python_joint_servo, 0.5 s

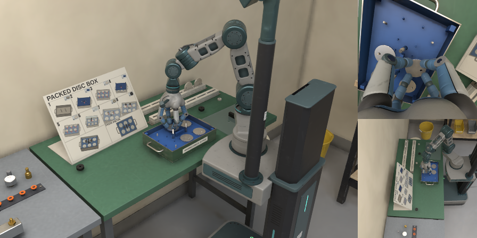R joints 53 -88 10 120 -7 48 69, 412 81 74, -2 8 -100, 88 -47 -6, 37, tips 0 -28 156, 22 0 157, 0 28 156, -33 0 158. Torso joints 577. Base. Camera -650 1221 1022, 57 -64 -51, -74 -67 0
arm.servo_j([0.917, -1.534, 0.170, 2.100, -0.116, 0.842, 1.201])
arm.gripper.move(0.037)
arm.move_thumb(0.000, -0.028, 0.156)
arm.move_index(0.022, 0.000, 0.157)
arm.move_middle(0.000, 0.028, 0.156)
arm.move_ring(-0.033, 0.000, 0.158)
torso.move(0.577)
base.move(0.000, 0.000, 0.000)

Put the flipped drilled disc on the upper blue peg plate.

arm.servo_j([0.916, -1.534, 0.196, 2.116, -0.110, 0.800, 1.196])
arm.gripper.move(0.022)
arm.move_thumb(0.000, -0.025, 0.155)
arm.move_index(0.009, 0.000, 0.151)
arm.move_middle(0.000, 0.020, 0.152)
arm.move_ring(-0.019, 0.000, 0.153)
